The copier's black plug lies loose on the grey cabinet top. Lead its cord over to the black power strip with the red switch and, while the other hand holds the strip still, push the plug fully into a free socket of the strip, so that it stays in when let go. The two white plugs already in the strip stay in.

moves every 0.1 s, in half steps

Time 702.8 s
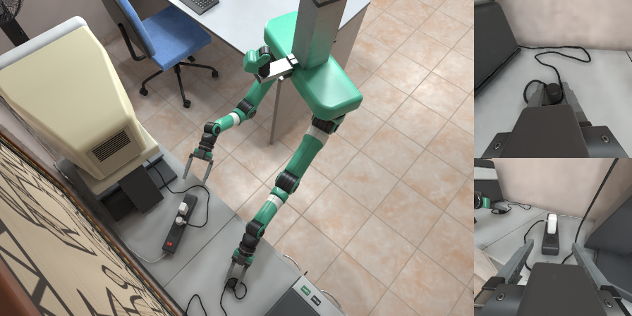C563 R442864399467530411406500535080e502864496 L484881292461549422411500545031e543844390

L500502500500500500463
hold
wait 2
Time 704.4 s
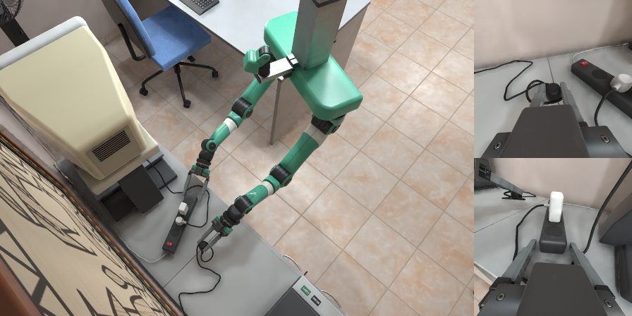C563 R438882386468535412406500534061e497848486 L452869330430547446439500579030e538856404

R500500500502500501460 L432504572501524498500
R504500501502500501490 L441504556503518497500
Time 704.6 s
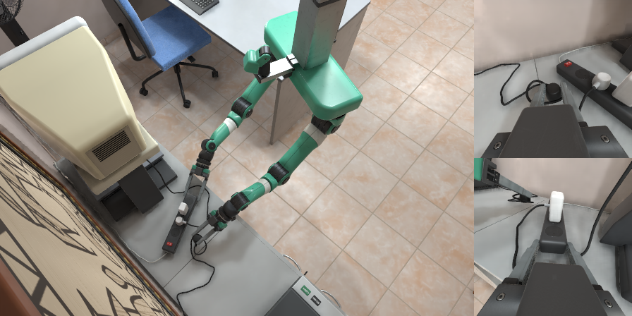C563 R438882386468535412406500534056e497848486 L445870338426548452446500584030e536856405

R509500505500500500490 L458504537503512497500
R514500509501500498490 L473504525
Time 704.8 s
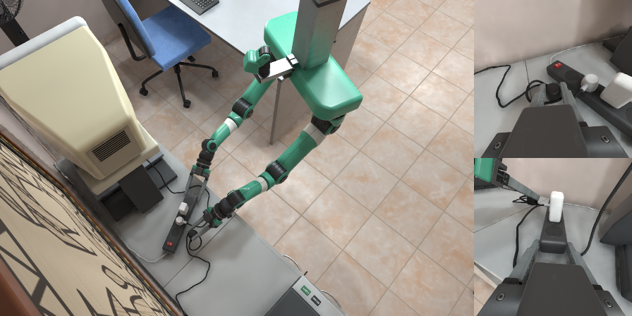C563 R439882386468535412406499534056e498850487 L441870342425549456450500586030e533854406

R518500510 L488502511
R520502511
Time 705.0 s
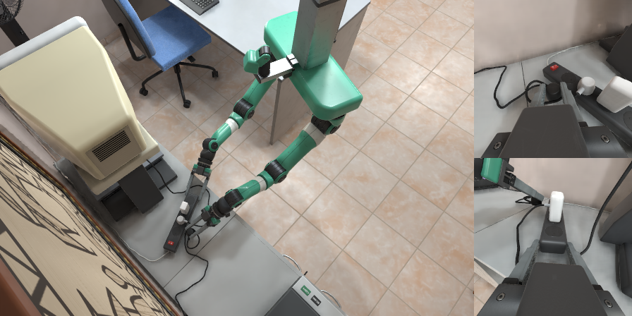C563 R440882387468536412406500534056e499854488 L439871343424549457451500587030e533853406

R516502510
L500500500
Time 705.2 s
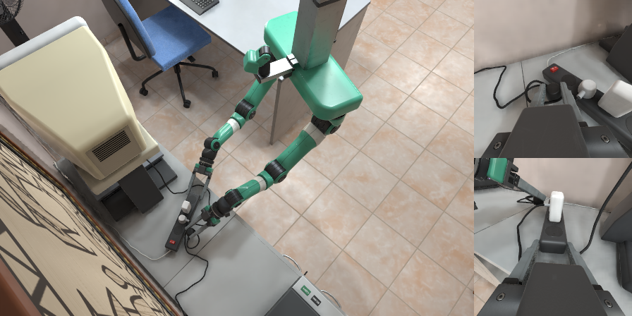C563 R441882388468536412406500534056e501856489 L439871343424549457451500587030e533853406

hold
hold
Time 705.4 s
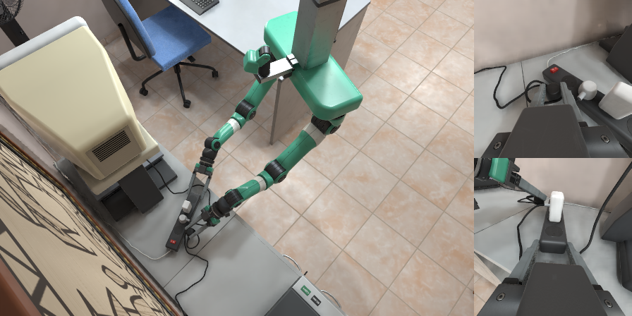C563 R442882388468536412406500534056e501857489 L439871343424549457450500587030e533853406

L478500508
L458500511
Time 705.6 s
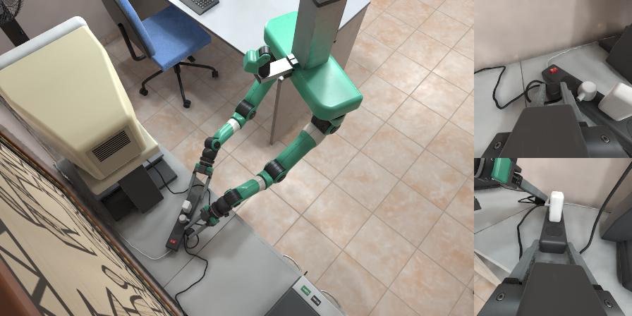C563 R442882389468536412406500534056e501857489 L437871343424549457450500587030e532852406

L446498516
L448502516
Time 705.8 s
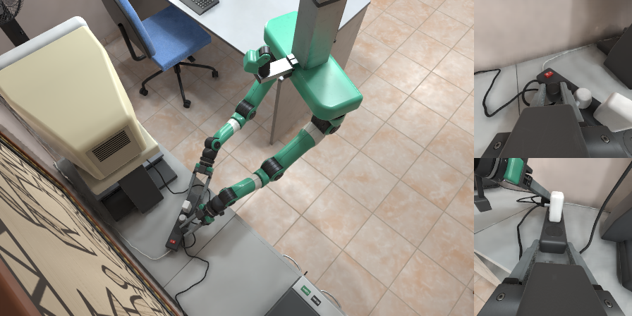C563 R442882389468536412406500534056e501857489 L433871344424549457450500587030e529848407

L457500515
L466502512
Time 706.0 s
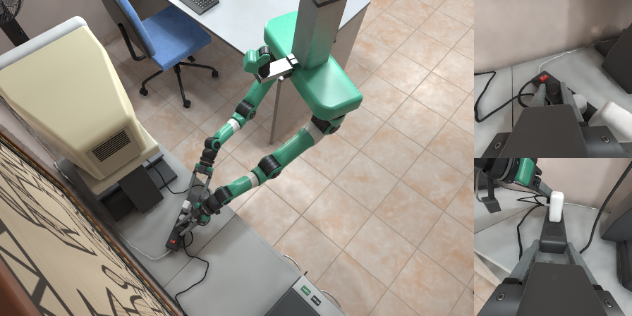C563 R442882389468536412406500534056e501857490 L428871346424549457450500587030e526843407

L478502509
L485502506
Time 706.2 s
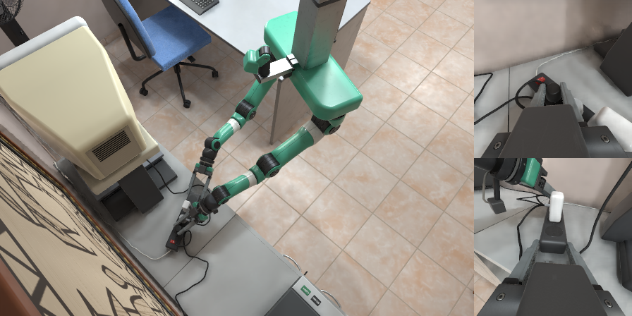C563 R442882389468536412406500534056e501857490 L426871347424549457450500587030e524839407

L494506504
R500500500 L499510504
